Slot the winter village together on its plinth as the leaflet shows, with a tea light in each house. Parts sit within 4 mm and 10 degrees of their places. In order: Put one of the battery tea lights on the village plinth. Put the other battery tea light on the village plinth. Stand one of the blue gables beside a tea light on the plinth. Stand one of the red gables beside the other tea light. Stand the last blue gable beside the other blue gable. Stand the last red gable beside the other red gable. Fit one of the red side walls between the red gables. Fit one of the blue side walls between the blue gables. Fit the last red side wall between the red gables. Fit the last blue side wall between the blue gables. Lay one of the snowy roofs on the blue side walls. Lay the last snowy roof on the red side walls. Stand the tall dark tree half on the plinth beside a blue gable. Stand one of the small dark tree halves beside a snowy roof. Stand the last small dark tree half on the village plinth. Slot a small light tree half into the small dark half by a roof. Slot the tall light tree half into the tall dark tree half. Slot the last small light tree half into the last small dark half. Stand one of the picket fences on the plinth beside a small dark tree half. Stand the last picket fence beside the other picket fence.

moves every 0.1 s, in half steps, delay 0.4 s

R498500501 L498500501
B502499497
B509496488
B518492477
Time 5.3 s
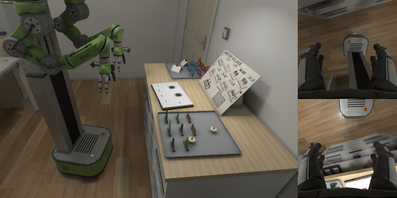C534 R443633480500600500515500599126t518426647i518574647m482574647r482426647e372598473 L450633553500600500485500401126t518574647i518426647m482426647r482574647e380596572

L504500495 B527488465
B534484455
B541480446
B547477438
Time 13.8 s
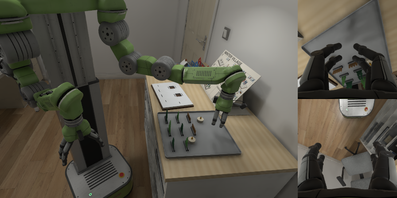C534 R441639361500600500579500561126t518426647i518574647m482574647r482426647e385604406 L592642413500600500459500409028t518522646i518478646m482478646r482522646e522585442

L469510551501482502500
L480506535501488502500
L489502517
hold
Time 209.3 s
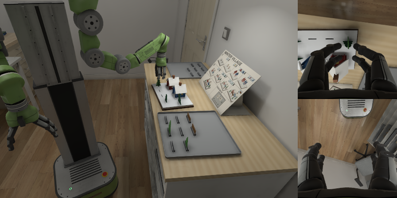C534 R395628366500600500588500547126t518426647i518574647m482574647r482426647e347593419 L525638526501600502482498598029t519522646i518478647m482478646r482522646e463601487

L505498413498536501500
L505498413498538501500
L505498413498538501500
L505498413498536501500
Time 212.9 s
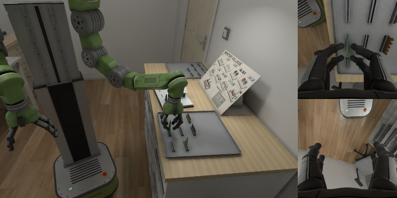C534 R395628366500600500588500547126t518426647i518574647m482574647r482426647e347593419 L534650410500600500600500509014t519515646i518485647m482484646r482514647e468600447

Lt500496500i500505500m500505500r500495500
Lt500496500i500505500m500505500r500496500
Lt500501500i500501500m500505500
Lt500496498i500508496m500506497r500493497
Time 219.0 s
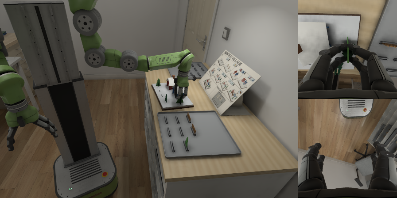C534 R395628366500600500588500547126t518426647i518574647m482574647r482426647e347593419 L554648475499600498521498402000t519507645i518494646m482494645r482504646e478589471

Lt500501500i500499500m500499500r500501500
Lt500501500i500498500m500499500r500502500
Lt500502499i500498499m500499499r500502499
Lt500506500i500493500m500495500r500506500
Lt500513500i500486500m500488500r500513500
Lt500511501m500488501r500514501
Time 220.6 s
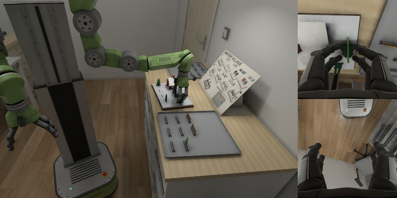C534 R395628366500600500588500547126t518426647i518574647m482574647r482426647e347593419 L554648475499600498521498402028t519522646i518478646m482478646r482522647e478589470

L496432462501480502500
L496466436500468500500
L497490423500464500500
L497502423501462502500
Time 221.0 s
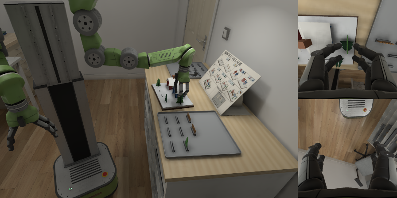C534 R395628366500600500588500547126t518426647i518574647m482574647r482426647e347593419 L554638474499600498522498402028t519522646i518478646m482478646r482522647e478584470

L497506423500462500500
L495508424500464500500
L494508425498464501500
L495508424497462499500
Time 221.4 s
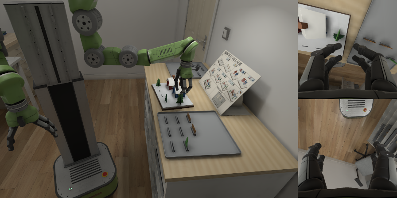C534 R395628366500600500588500547126t518426647i518574647m482574647r482426647e347593419 L554629462500600499541499409028t519522646i518478646m482478646r482522647e479581466

L494508422499462498500
L495508424500462500500
L497508423500462500500
L497508423500464500500
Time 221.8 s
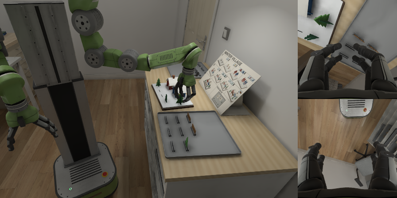C534 R395628366500600500588500547126t518426647i518574647m482574647r482426647e347593419 L554631445499600499565500424028t519522646i518478646m482478646r482522647e480584459

L495508424499464498500
L495508424499462498500
L495508424500462500500
L495508424500462500500
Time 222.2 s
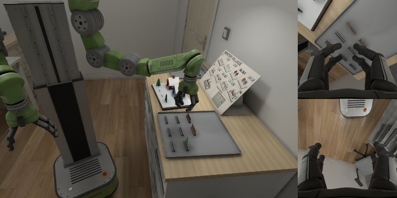C534 R395628366500600500588500547126t518426647i518574647m482574647r482426647e347593419 L553633428499600499584500445028t519522646i518478646m482478646r482522647e482586452

L495508424499462498500
L497508426499464498500
L497510433499468498500
L496512443500472500500
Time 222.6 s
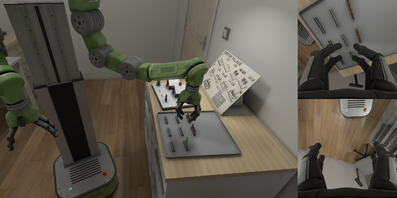C534 R395628366500600500588500547126t518426647i518574647m482574647r482426647e346593419 L553636411500600500596500470028t519522646i518478646m482478646r482522647e484587443

L497510459500478500500
L497508473499484498500
L496504486
L496500498
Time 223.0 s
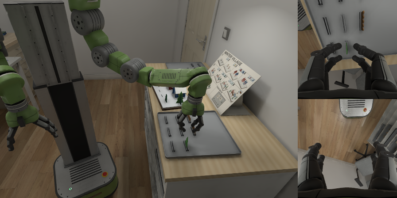C534 R395628366500600500588500547126t518426647i518574647m482574647r482426647e346593419 L553638395500600500600500497028t519522646i518478646m482478646r482522647e487586435

hold
hold
hold
hold
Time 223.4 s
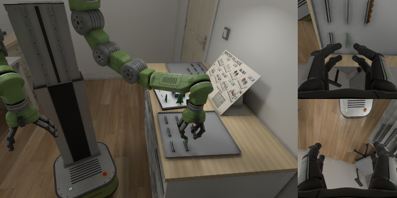C534 R395628366500600500588500547126t518426647i518574647m482574647r482426647e346593419 L552641388500600500600500509028t519522646i518478646m482478646r482522647e488584431

hold
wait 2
L497518502500498500500t500495500i500505500m500505500r500494500
L498540501500496500500
L498554501
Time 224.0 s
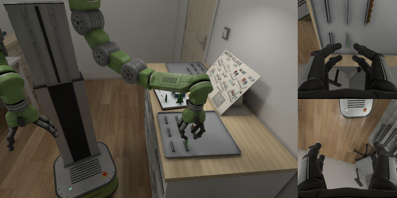C534 R395628366500600500588500547126t518426647i518574647m482574647r482426647e346593419 L552641388500600500600500509028t519522646i518478646m482478646r482522647e488585431

L498556501t500496500i500505500m500505500r500494500
L497548502t500496500i500505500m500505500r500494500
L498530501t500496500r500494500
L497514499t500496500i500505500m500505500r500494499
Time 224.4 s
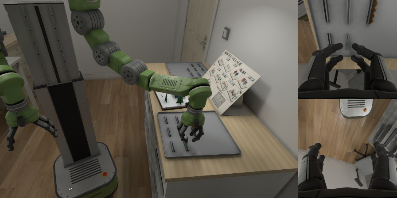C534 R395628366500600500588500547126t518426647i518574647m482574647r482426647e346593419 L552646388500600500599500510020t519518646i518482646m482482646r482517647e488586431

L496502501t500496500i500505500m500505500r500494499
Lt500496500i500505500m500505500r500494500
Lt500496500i500505500m500505500
Lt500496500i500505500m500505500r500497500
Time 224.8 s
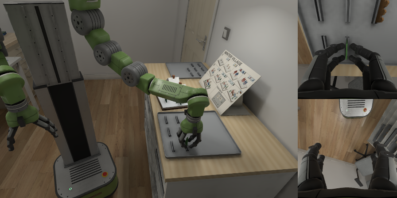C534 R395628366500600500588500547126t518426647i518574647m482574647r482426647e346593419 L553656388500600500599500510011t519513646i518486646m482487646r482511647e488588431

Lt500495500i500505500m500505500
Lt500496498i500507496m500508496r500492496
Lt500487493i500521488m500520488r500478488
L497496502t500478486i500532478m500531478r500467478
